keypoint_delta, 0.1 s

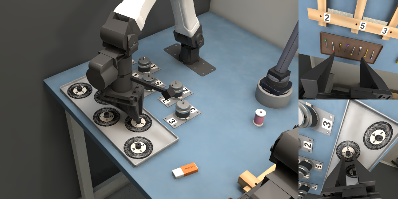R -25 697 728, 0 100 0, -30 0 -95, 25. L 246 625 363, -3 100 7, 62 7 -78, 75. Camera 1532, 1 66 75, 100 -1 0

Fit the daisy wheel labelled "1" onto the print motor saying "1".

R500511499500500496502501505 L500500500
